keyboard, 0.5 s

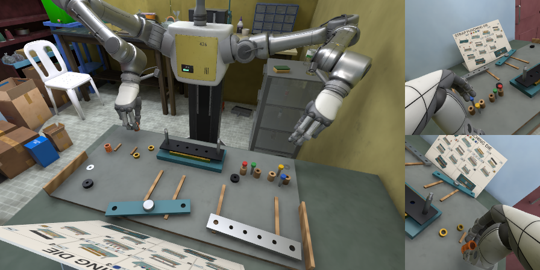R -241 419 578, 0 100 0, -18 0 -98, 13, tips 16 34 134, 26 62 135, 7 64 136, -11 45 61. L 299 365 471, -33 94 9, 42 6 91, 65, tips 12 -10 134, 26 -91 136, 7 -91 135, -10 -43 71. Base. Camera 517, 1 63 78, 100 -2 0

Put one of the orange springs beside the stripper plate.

R> d90 r47 s40 e4 x13 ring 0 2 -1
